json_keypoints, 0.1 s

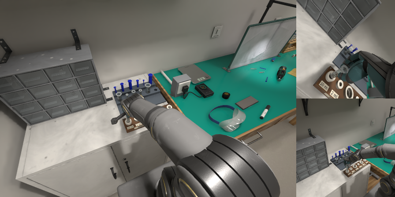R 415 54 89, 7 -2 -100, 100 -2 7, 14, tips 13 25 104, 20 51 105, 6 51 105. Base. Head -24 46. Camera 13 126 603, 63 -28 -72, -41 -91 0
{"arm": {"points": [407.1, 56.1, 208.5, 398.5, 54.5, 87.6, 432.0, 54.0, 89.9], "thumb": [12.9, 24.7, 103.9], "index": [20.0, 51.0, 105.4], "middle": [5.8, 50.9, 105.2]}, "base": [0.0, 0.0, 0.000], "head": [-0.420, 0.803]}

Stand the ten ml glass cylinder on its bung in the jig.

{"arm": {"points": [407.3, 56.4, 200.3, 405.6, 54.7, 79.9, 425.5, 54.3, 81.3], "thumb": [13.7, 29.9, 102.6], "index": [19.4, 47.5, 104.5], "middle": [5.7, 49.1, 104.2]}}
